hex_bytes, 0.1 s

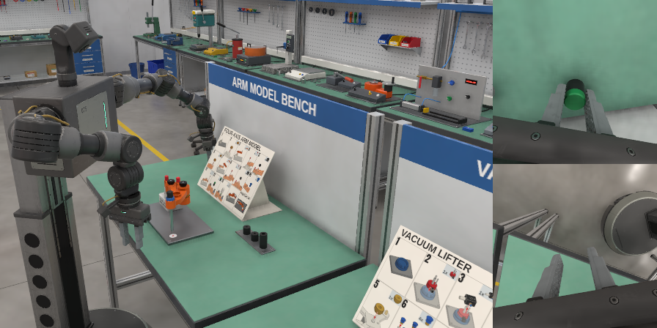R -328 710 1225, 0 100 0, -92 0 40, 36. L -190 880 2344, 10 100 0, -7 0 100, 27. Base. Camera 907, 0 36 93, 100 0 0

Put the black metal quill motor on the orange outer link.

800800800800800800ACB7F98017CA800800800FF3800800800
